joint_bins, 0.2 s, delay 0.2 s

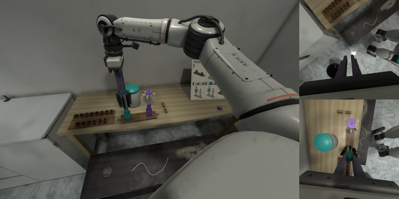R joints 111 25 -105 65 -70 93 158, 568 -186 233, 0 0 -100, -87 49 0, 26. L joints 121 57 -101 104 -70 95 -7, 441 268 267, 6 -8 -100, -81 -59 0, 15. Torso joints 266. Base. Head -35 40. Camera 139 -49 525, 62 -44 -64, -58 -81 0

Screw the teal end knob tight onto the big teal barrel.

128 128 128 128 128 128 128 71 128 128 128 128 128 128 128 31 128 128 128 128 128 128
